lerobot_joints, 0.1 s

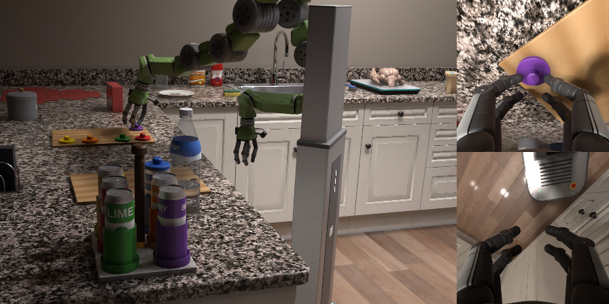R joints 1 -28 -5 121 146 107 62, 246 -201 808, 0 0 -100, 12 99 0, 40, tips 18 -28 147, 18 28 146, -18 28 146, -18 -28 146. L joints -24 47 14 24 15 -83 -35, 694 -39 950, 30 2 -95, -8 100 0, 33, tips 18 25 147, 18 -24 146, -18 -25 147, -18 25 147. Torso joints 828. Base. Camera -575 1971 1471, 37 -89 -26, -92 -39 3
{"right_j1.pos": 0.8, "right_j2.pos": -28.2, "right_j3.pos": -4.7, "right_j4.pos": 121.3, "right_j5.pos": 145.8, "right_j6.pos": 106.9, "right_j7.pos": 62.3, "right_grip.pos": 31, "right_thumb_x.pos": 18.4, "right_thumb_y.pos": -27.6, "right_thumb_z.pos": 146.6, "right_index_x.pos": 18.4, "right_index_y.pos": 28.1, "right_index_z.pos": 146.2, "right_middle_x.pos": -18.4, "right_middle_y.pos": 28.1, "right_middle_z.pos": 146.2, "right_ring_x.pos": -18.4, "right_ring_y.pos": -28.1, "right_ring_z.pos": 146.2, "left_j1.pos": -24.2, "left_j2.pos": 47.3, "left_j3.pos": 14.4, "left_j4.pos": 23.5, "left_j5.pos": 15.1, "left_j6.pos": -83.1, "left_j7.pos": -35.2, "left_grip.pos": 26, "left_thumb_x.pos": 18.1, "left_thumb_y.pos": 24.8, "left_thumb_z.pos": 146.6, "left_index_x.pos": 18.4, "left_index_y.pos": -24.3, "left_index_z.pos": 146.2, "left_middle_x.pos": -18.4, "left_middle_y.pos": -24.6, "left_middle_z.pos": 146.7, "left_ring_x.pos": -18.4, "left_ring_y.pos": 24.5, "left_ring_z.pos": 146.7, "t1.pos": 827.6, "forward.pos": 0.0, "left.pos": 0.0, "turn_left.pos": 0.0}

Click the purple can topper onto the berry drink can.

{"right_j1.pos": 0.8, "right_j2.pos": -28.2, "right_j3.pos": -4.7, "right_j4.pos": 121.3, "right_j5.pos": 145.8, "right_j6.pos": 107.0, "right_j7.pos": 62.2, "right_grip.pos": 32, "right_thumb_x.pos": 18.4, "right_thumb_y.pos": -27.8, "right_thumb_z.pos": 146.7, "right_index_x.pos": 18.4, "right_index_y.pos": 28.4, "right_index_z.pos": 146.3, "right_middle_x.pos": -18.4, "right_middle_y.pos": 28.4, "right_middle_z.pos": 146.3, "right_ring_x.pos": -18.4, "right_ring_y.pos": -28.4, "right_ring_z.pos": 146.3, "left_j1.pos": -24.3, "left_j2.pos": 47.4, "left_j3.pos": 14.1, "left_j4.pos": 23.4, "left_j5.pos": 14.9, "left_j6.pos": -82.8, "left_j7.pos": -35.2, "left_grip.pos": 13, "left_thumb_x.pos": 18.1, "left_thumb_y.pos": 14.7, "left_thumb_z.pos": 146.6, "left_index_x.pos": 18.4, "left_index_y.pos": -14.8, "left_index_z.pos": 146.2, "left_middle_x.pos": -18.4, "left_middle_y.pos": -14.5, "left_middle_z.pos": 146.7, "left_ring_x.pos": -18.4, "left_ring_y.pos": 14.3, "left_ring_z.pos": 146.7, "t1.pos": 827.5, "forward.pos": 0.1, "left.pos": 0.0, "turn_left.pos": 0.0}
